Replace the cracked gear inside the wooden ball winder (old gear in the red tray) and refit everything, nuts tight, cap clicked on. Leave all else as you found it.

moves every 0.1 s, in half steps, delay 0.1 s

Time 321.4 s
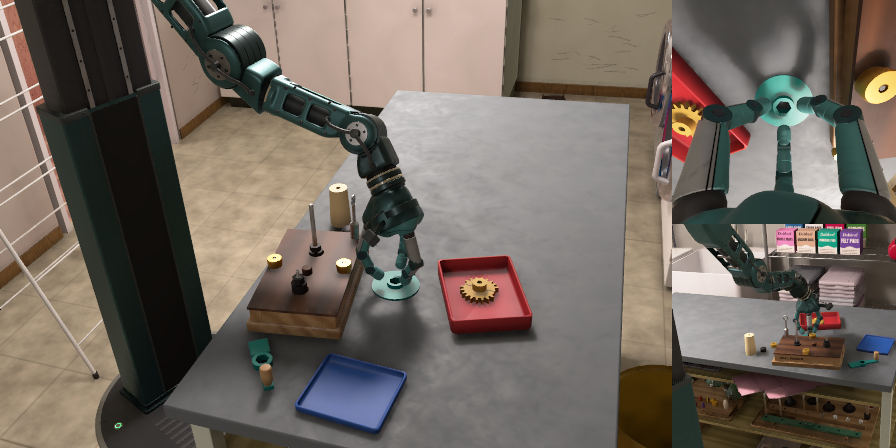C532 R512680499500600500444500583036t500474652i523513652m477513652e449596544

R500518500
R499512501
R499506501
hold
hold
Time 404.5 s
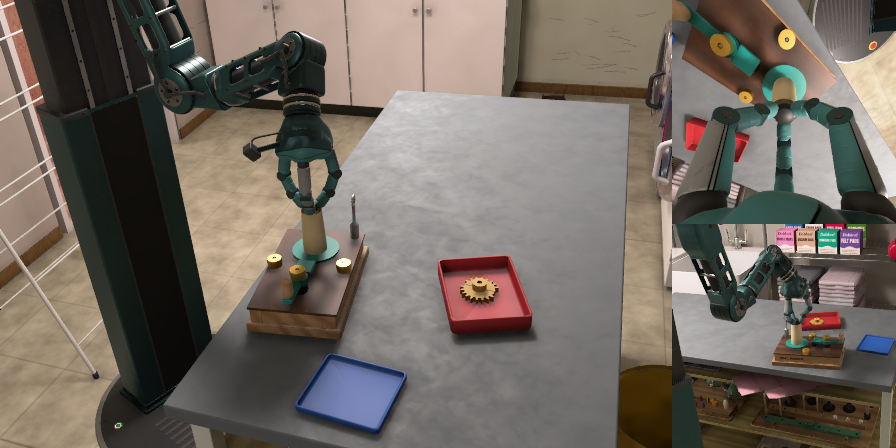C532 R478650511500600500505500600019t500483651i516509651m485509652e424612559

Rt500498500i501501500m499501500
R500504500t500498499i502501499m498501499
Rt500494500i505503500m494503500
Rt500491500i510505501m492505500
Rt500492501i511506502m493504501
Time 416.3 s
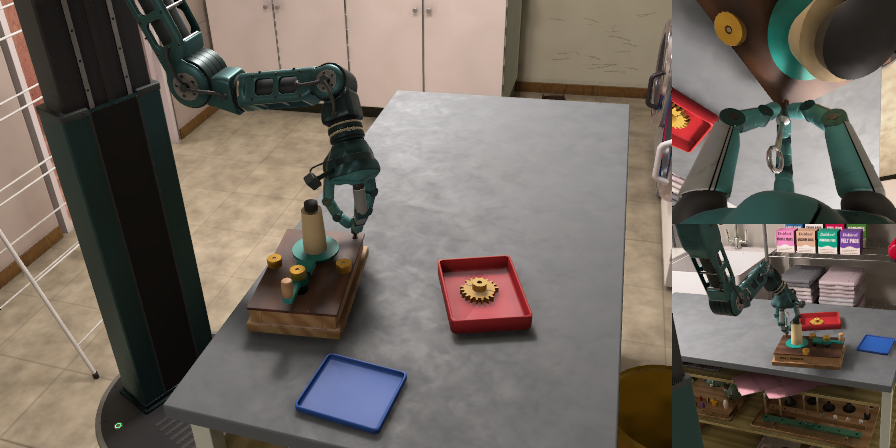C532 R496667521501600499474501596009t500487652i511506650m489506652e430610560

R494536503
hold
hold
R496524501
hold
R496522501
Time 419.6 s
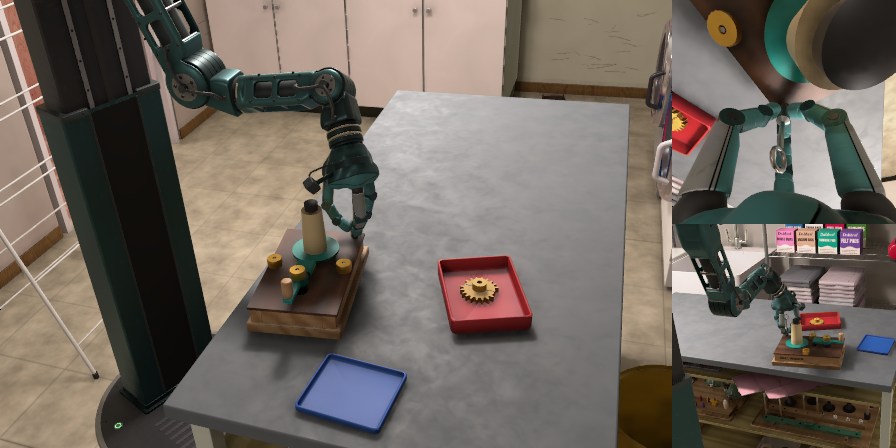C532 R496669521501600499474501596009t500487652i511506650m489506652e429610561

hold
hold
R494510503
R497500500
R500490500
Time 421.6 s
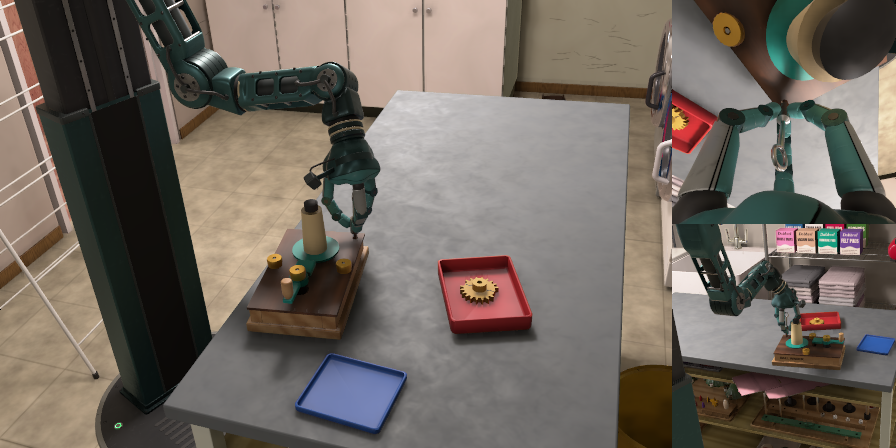C532 R496666521500600500474500597009t500487652i511506651m489506652e430610560

R499476501
R499480501
R500486500
R500492500
R500500500t500523487i474485481m527484480
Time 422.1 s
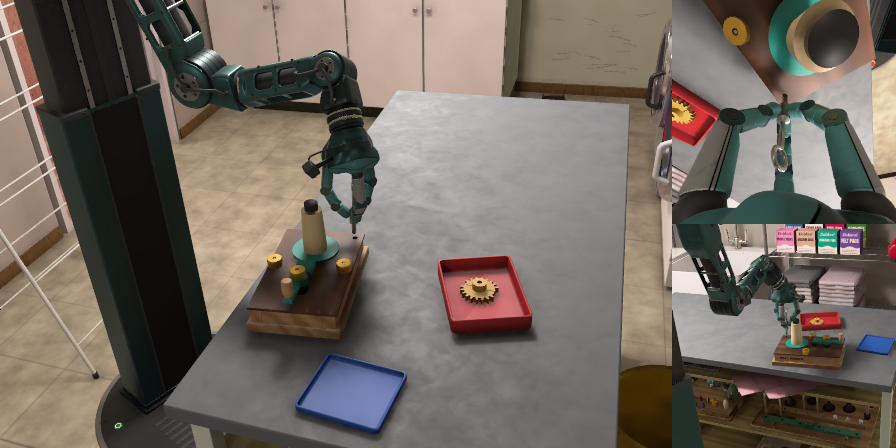C532 R496661521500600500474500596009t500487652i511506651m489506652e430610560

Rt500518490i480488486m522488485
hold
hold
Rt500518490
hold
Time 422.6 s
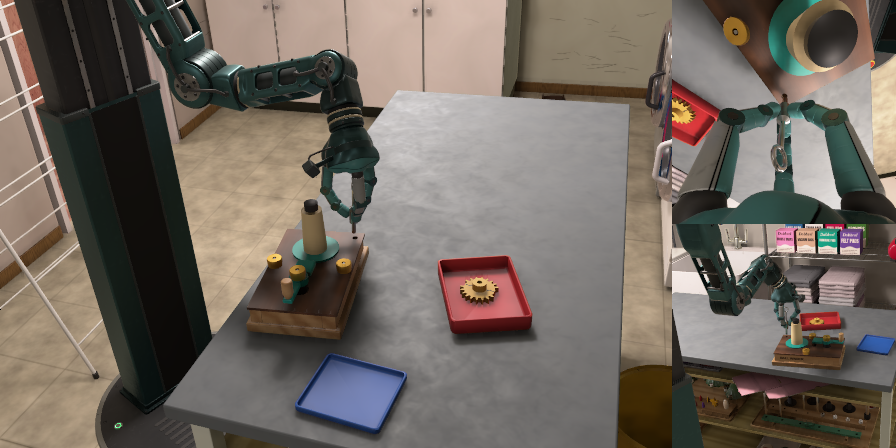C532 R496661521500600500474500596009t500486652i511507651m489506652e430610560

R500502500
hold
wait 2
R499502501497500494500
R497506503493500490500
R497508503
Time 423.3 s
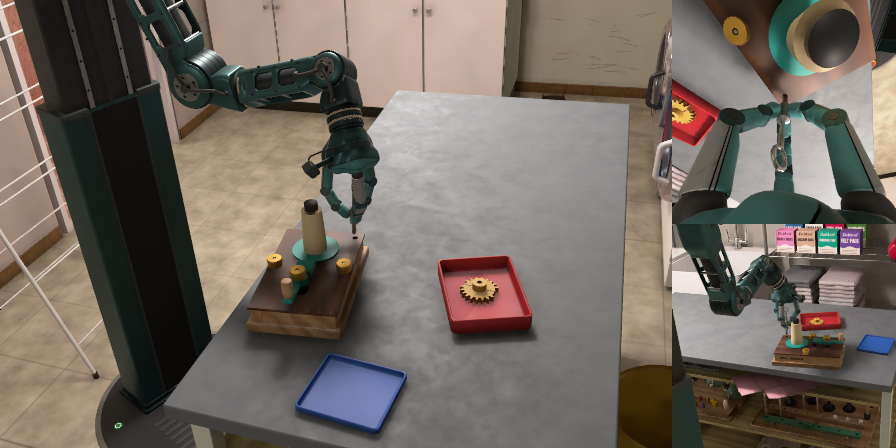C532 R496662521501600499474501596009t500486652i511507651m489506652e429610561

R499510501
R500514500
R500516500501500499500
R500516500
R499516499
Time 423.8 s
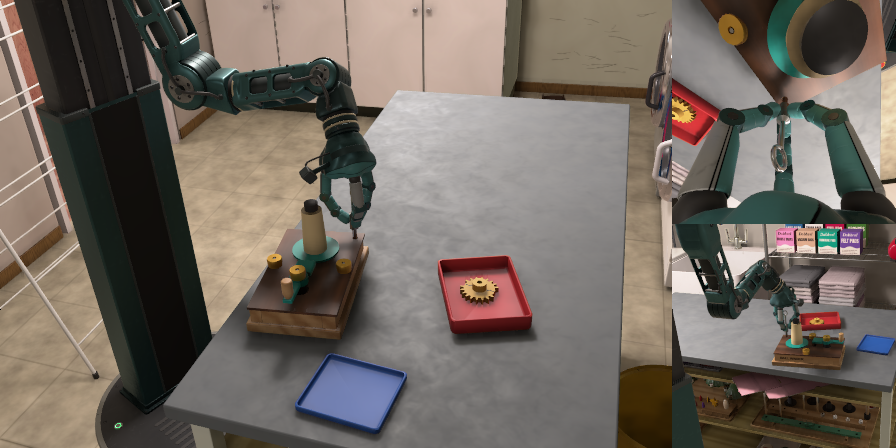C532 R496665521504600497474504596009t500486652i511507651m489506652e426611562

R499514499
R499518501t500521488i477486483m525486482
R500518500t500523487i474485481m528484479
R500518500t500525485i472484478m530483476
hold
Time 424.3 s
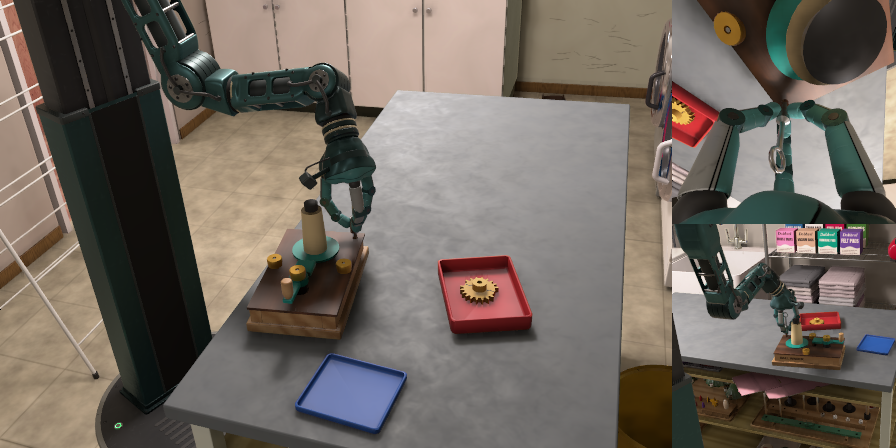C532 R496667521505600497474505596009t500487652i511506651m489506652e426611562

hold
hold
R497510500
R497506500
R499502501
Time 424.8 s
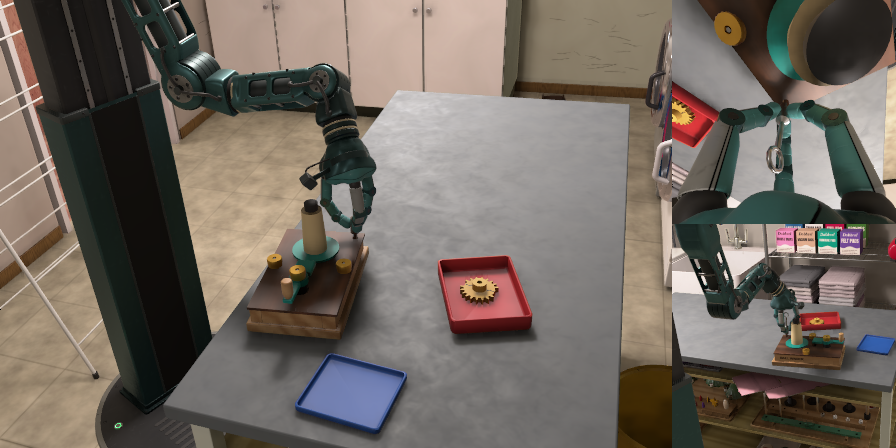C532 R496667521505600497474504596009t500487652i511506650m489506652e426611562

R499498501
R499496501
R499494501t500523487i475485482m527484480
Rt500518490i480488487m522488485
Rt500521488i477487484m525486482
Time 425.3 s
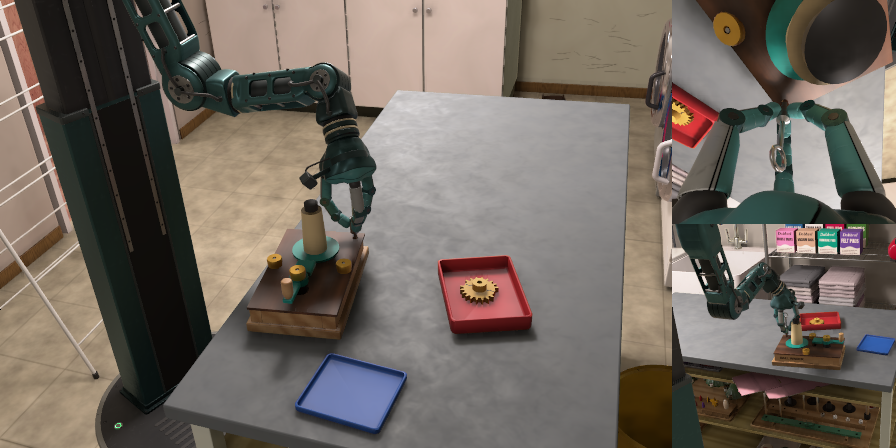C532 R496667521505600497474504596009t500486652i511506651m489506652e426611562

Rt500523487i474485481m528484479
Rt500525485i472483478m530483476
Rt500527483i470482475m532482473
R500502500t500528481i469482473m533481471
R497508500
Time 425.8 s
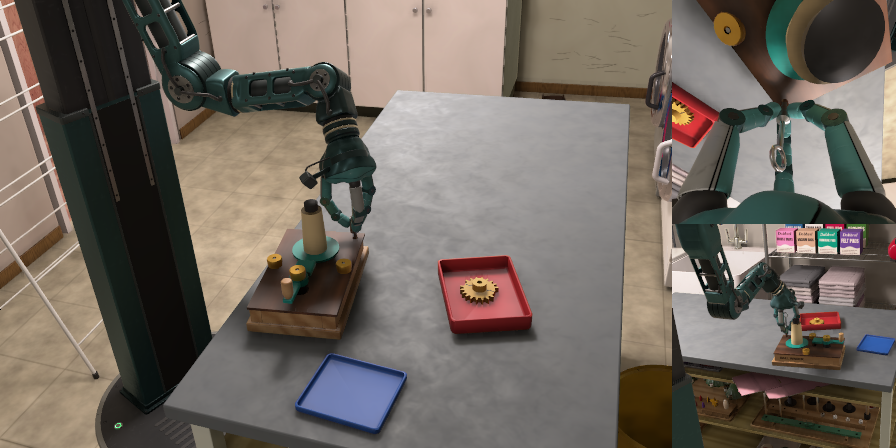C532 R496666521505600497474504596009t500487652i511506651m489506652e426611562

R496514501t500526483i471483476m531482474
R496522501t500527483i470482475m532482473
R494530503t500528482i469482474m534481471
R494534503
hold
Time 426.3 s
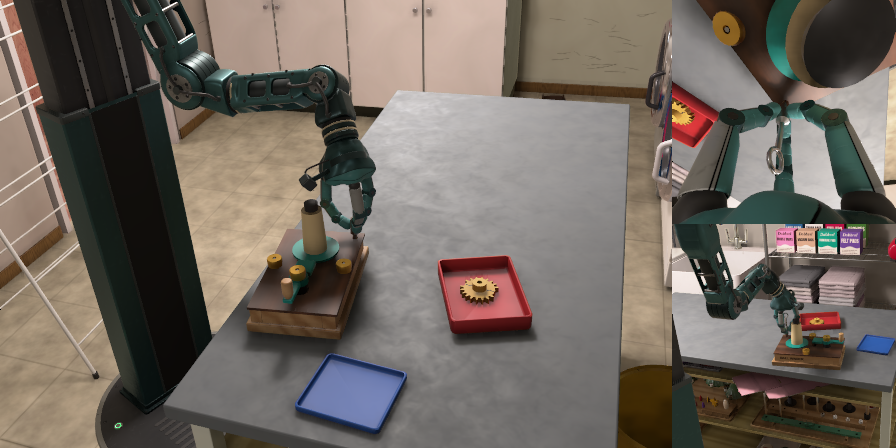C532 R496668521506600496474505596008t500487652i511506650m490506651e426611562

R493528502
hold
hold
R494526503
R493530504
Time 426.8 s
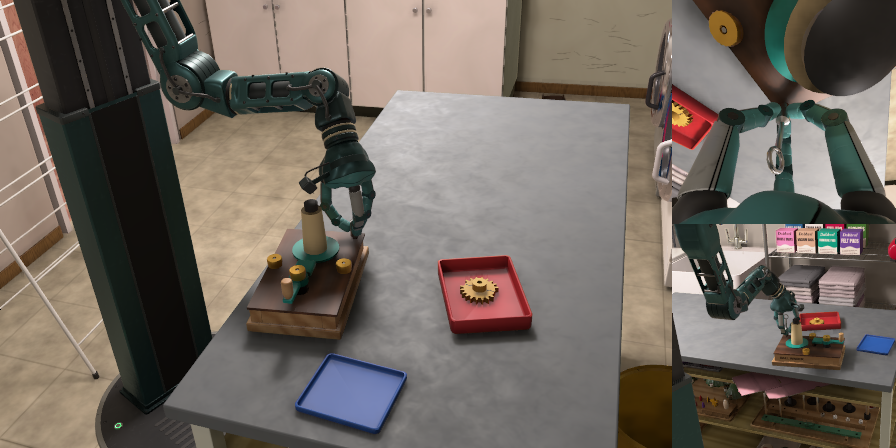C532 R496669521506600496474505596008t500487652i511506650m490506651e426611562

R492530503
R492530503
R492528503
hold
hold
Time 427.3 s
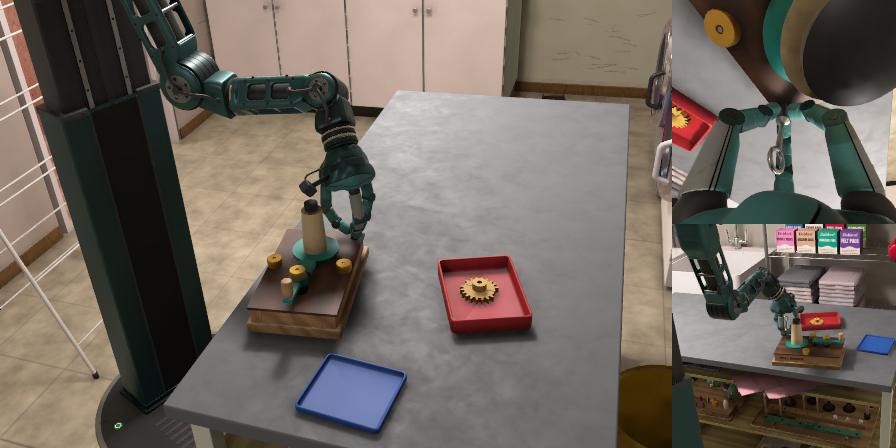C532 R496670521506600496474505596008t500487652i511506650m490506651e426611562

R492528503
R492530503
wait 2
R494522503
R496516501
R497510500
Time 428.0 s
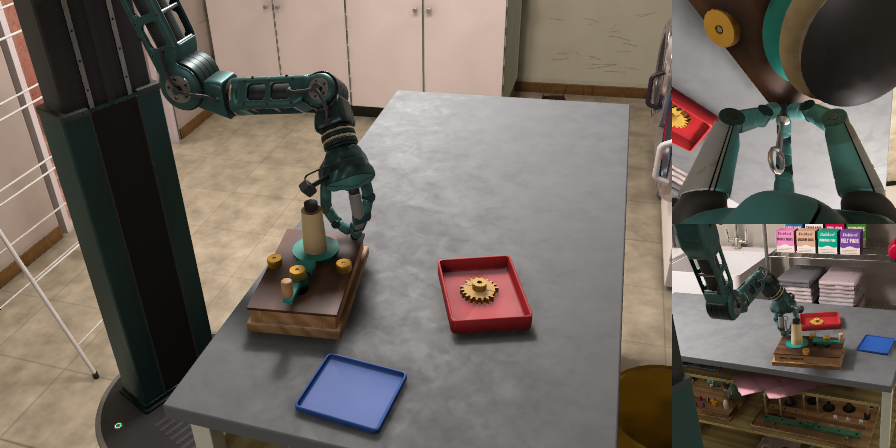C532 R496670521506600496474505596008t500487652i511506650m490506651e426611562

R497504500
R500500500
R500498500
R500496500t500526483i471483477m531482474
Rt500521488i477487484m525486482
R500496500t500524486i474485481m528484479
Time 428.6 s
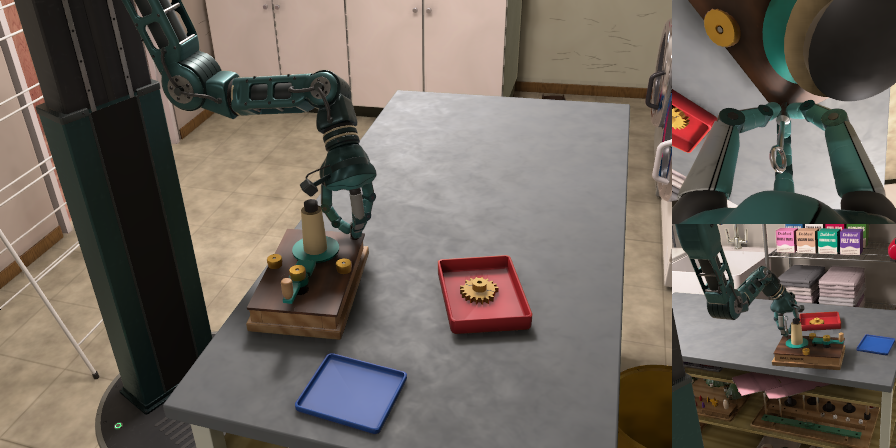C532 R496670521505600497474504596009t500487652i511506651m489506652e426611562

Rt500526484i471483477m531482475
R500496500t500529481i468482473m534481471
hold
Rt500522487i475485481m527485480
R500498500t500508496i491495495m510494495
R500502500t500499500i501500500m499500500
Rt500499500
Rt500498500i501501500m499501500
Ri501501500m499501500
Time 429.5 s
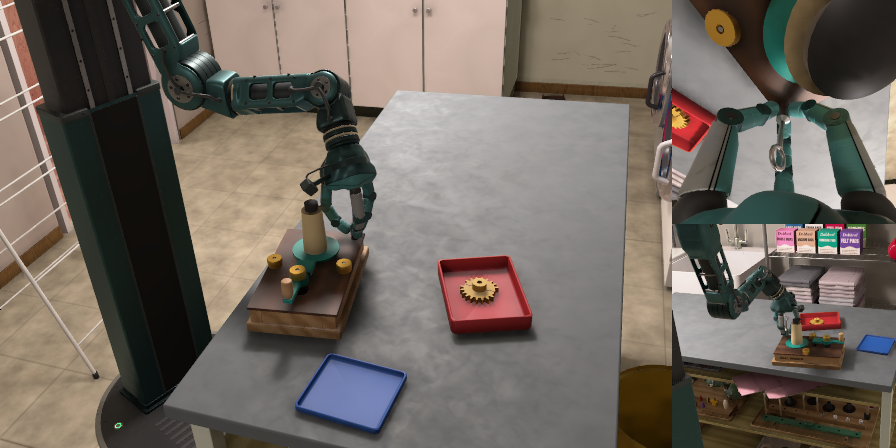C532 R496670521505600497474504596013t500484653i513507651m488507652e426611562

Rt500495499i505503500m494503499
Rt500492499i509505500m491505499
Rt500493500i507504501m493504500
Ri504502501
hold
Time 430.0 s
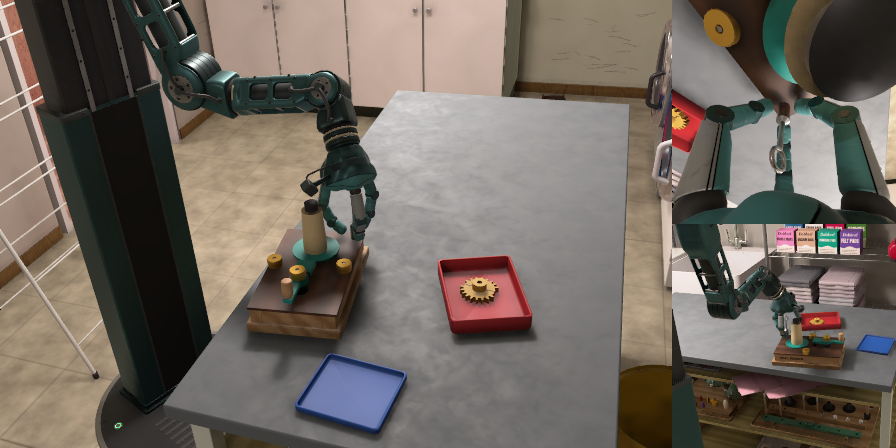C532 R496670521505600497474504596030t500476652i520512652m480512652e426611562

R500498500t500497500i503502500m497502500
R500484500t500491500i508504500m492505500
R500464500t500486500i512507500m488507500
R500444500t500483500i515509500m485509500
R500428500t500487500i512507500m488507500
R500420500t500493500
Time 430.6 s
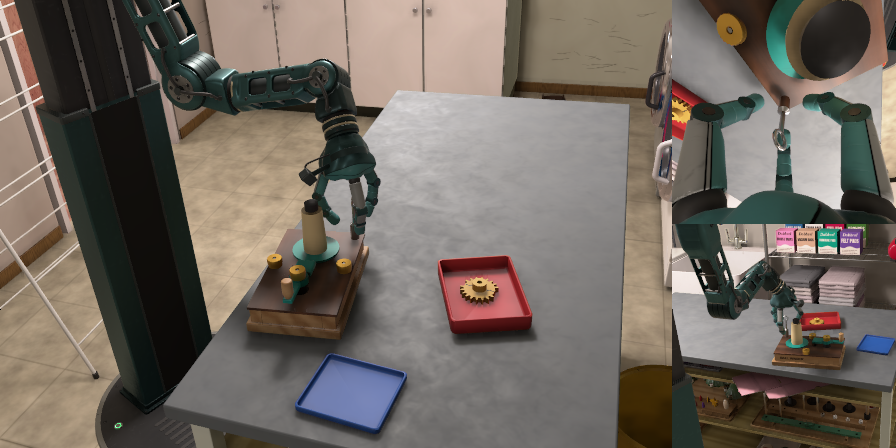C532 R496663521505600497474504596058t500462652i532518652m468518652e426611562

R497418500
R483418498500500503500
R466420495501500504500
R445430494
R426440493503500503500
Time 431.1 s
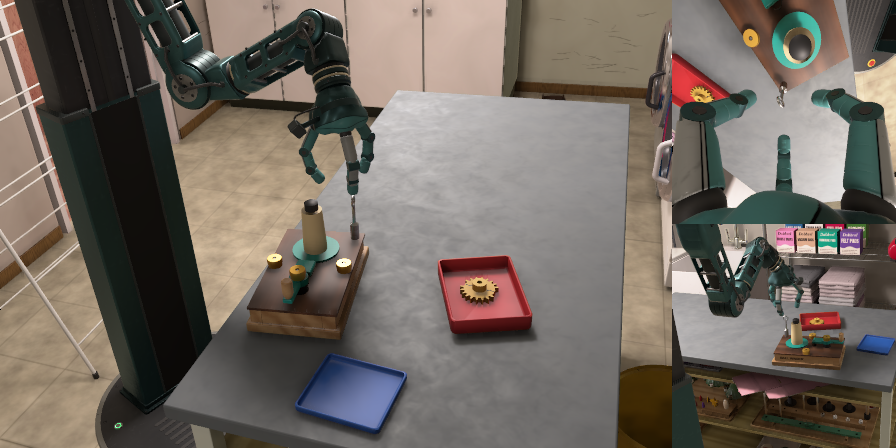C532 R492642520504600497474504596073t500455652i539523652m461522652e428610560

R419452492503500506500
R422460492503500506500
R429470493
R440478493
R455488495501500504500
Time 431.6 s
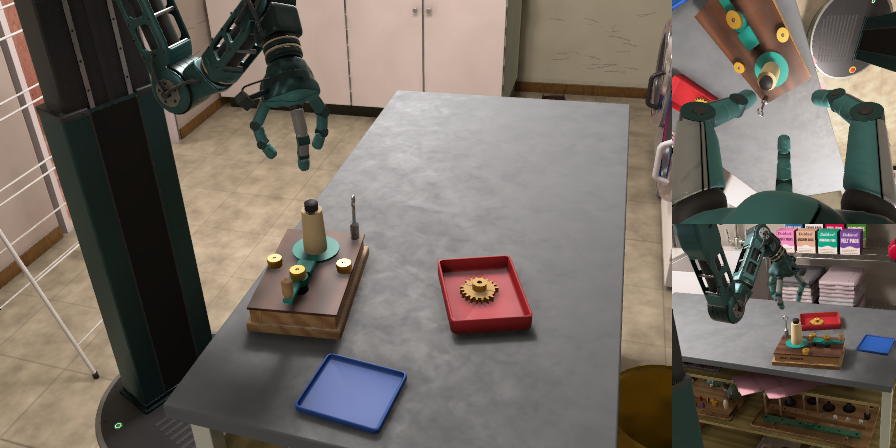C532 R473629519502600499474501596073t500455652i539523652m461522652e421612560

R467496496
R482500499
hold
R500500500
hold
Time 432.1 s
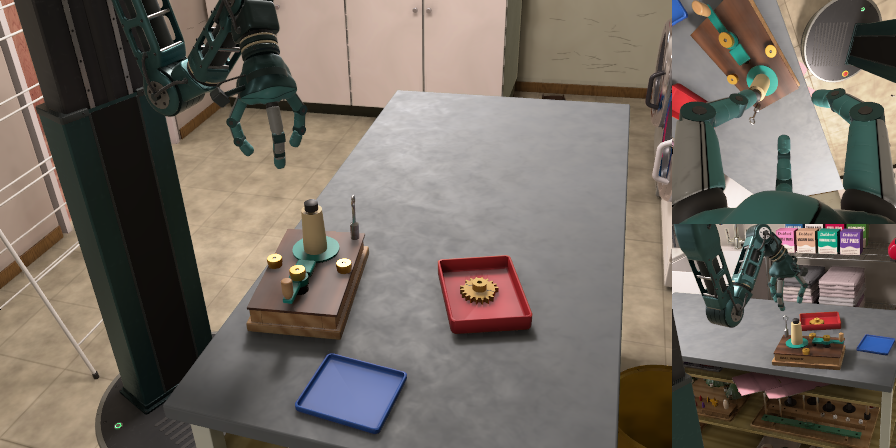C532 R465627518500600500474500596073t500455652i539523652m461522652e418613561

hold
hold
hold
hold
hold
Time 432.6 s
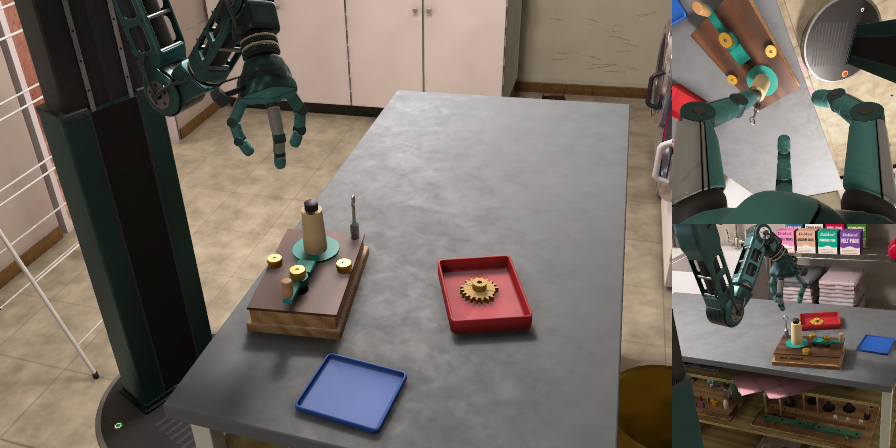C532 R465627518500600500474500596073t500455652i539523652m461522652e418613561

hold
hold
hold
hold
hold
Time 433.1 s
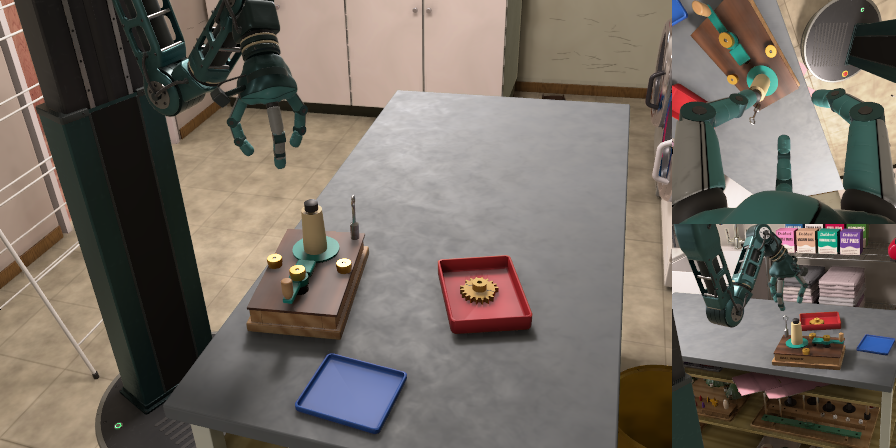C532 R465627518500600500474500596073t500455652i539523652m461522652e418613561

done
